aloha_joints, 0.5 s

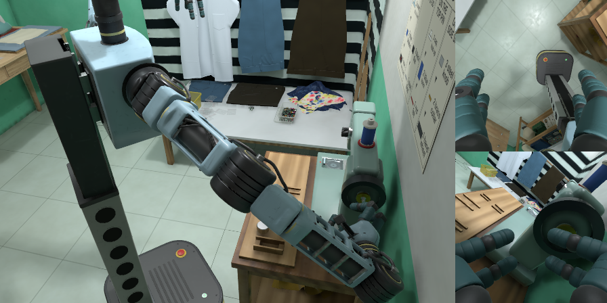R joints 44 80 -92 43 14 97 104, 387 -525 182, 51 83 -21, 75 -31 59, 33, tips 18 -25 109, 19 25 109, -19 24 109, -19 -24 109. L joints 158 59 -127 104 126 -107 130, 382 291 475, 0 0 -100, 0 -100 0, 112, tips 19 66 131, 19 -66 131, -19 -66 131, -19 66 131. Torso joints 721. Base. Camera -116 -927 819, 36 72 -59, 87 -48 -5
[2.763, 1.028, -2.210, 1.822, 2.207, -1.860, 2.268, 1.00, 0.019, 0.066, 0.131, 0.019, -0.066, 0.131, -0.019, -0.066, 0.131, -0.019, 0.066, 0.131, 0.764, 1.397, -1.598, 0.742, 0.244, 1.684, 1.816, 0.30, 0.018, -0.025, 0.109, 0.019, 0.025, 0.109, -0.019, 0.024, 0.109, -0.019, -0.024, 0.109, 0.721, 0.000, 0.000, 0.000]

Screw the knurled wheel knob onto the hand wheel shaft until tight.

[2.764, 1.029, -2.210, 1.823, 2.207, -1.861, 2.268, 1.00, 0.019, 0.066, 0.131, 0.019, -0.066, 0.131, -0.019, -0.066, 0.131, -0.019, 0.066, 0.131, 0.891, 1.492, -1.548, 0.984, -0.248, 1.698, 1.388, 0.30, 0.018, -0.025, 0.109, 0.019, 0.025, 0.109, -0.019, 0.024, 0.108, -0.019, -0.024, 0.109, 0.721, 0.000, 0.000, 0.000]
